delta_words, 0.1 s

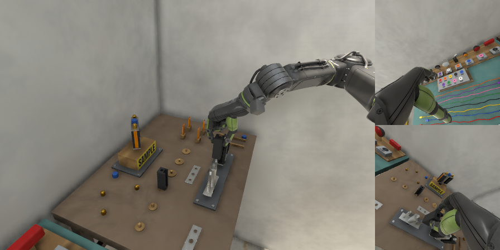R 103 362 513, -1 100 2, -92 -2 39, 9, tips 17 30 124, 17 63 126, 6 45 63, -10 43 56, -22 42 51. L -135 165 -165, 0 100 0, 99 0 -14, 96, tips 15 12 123, 21 -106 124, 4 -106 125, -13 -107 122, -28 -104 102. Base. Camera 547, 2 52 85, 100 -3 0

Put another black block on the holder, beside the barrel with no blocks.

R down 6 close 9t503521493i502479492m500500500r500500500l501499500 L right 0 B500500500
